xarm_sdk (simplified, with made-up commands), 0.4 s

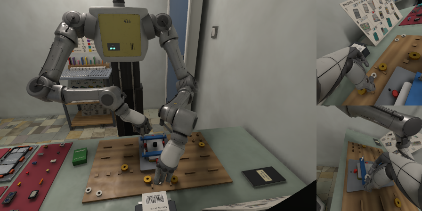R 467 82 85, -15 14 -98, 50 87 5, 3, tips 17 37 122, 19 66 124, 7 48 71, -11 46 63. L 692 133 46, -4 -20 -98, -87 49 -6, 21, tips 15 -25 122, 17 -77 124, 6 -47 80, -11 -44 71. Base. Camera 1088 63 544, -88 14 -45, 15 99 1
right.set_servo_cartesian([466.9, 82.1, 85.4, 177.2, -11.4, 150.7])
right.set_gripper_position(26)
right.move_thumb(17.5, 37.3, 122.3)
right.move_index(18.8, 65.7, 123.8)
right.move_middle(6.9, 47.7, 70.8)
right.move_ring(-10.7, 45.8, 63.1)
left.set_servo_cartesian([692.0, 133.4, 46.2, -176.4, -11.0, -120.4])
left.set_gripper_position(169)
left.move_thumb(15.5, -25.0, 122.3)
left.move_index(17.2, -76.6, 123.6)
left.move_middle(6.4, -47.1, 80.4)
left.move_ring(-10.6, -43.6, 71.2)
base.move(0.0, 0.0, 0.0)

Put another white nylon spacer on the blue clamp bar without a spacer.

right.set_servo_cartesian([466.9, 82.2, 85.5, 177.2, -11.4, 150.7])
right.set_gripper_position(0)
right.move_thumb(16.3, 41.9, 121.0)
right.move_index(19.5, 61.0, 121.7)
right.move_middle(6.9, 47.6, 71.0)
right.move_ring(-10.7, 45.7, 63.2)
left.set_servo_cartesian([691.6, 133.0, 44.3, -176.4, -11.0, -120.4])
left.set_gripper_position(161)
left.move_thumb(15.0, -24.8, 122.2)
left.move_index(17.9, -69.7, 122.3)
left.move_middle(6.4, -47.1, 78.8)
left.move_ring(-10.6, -43.6, 70.4)
